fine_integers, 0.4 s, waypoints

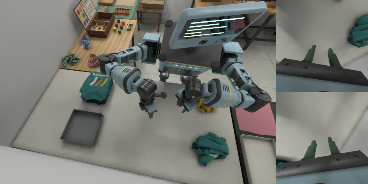R 514 -168 1026, 14 10 -98, 76 62 18, 39. L 437 9 1021, 0 -1 -100, 77 64 -1, 41. Base. Camera 806 -138 1741, -50 -15 -86, -23 97 -3
51431,-16788,102605,13099,27504,2404,3868,43733,916,102109,-13271,-28472,155,4114,0,0,0

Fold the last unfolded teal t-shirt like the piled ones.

51450,-16909,102574,13100,27506,2440,3868,43758,787,102103,-13266,-28462,122,4114,-255,2218,479
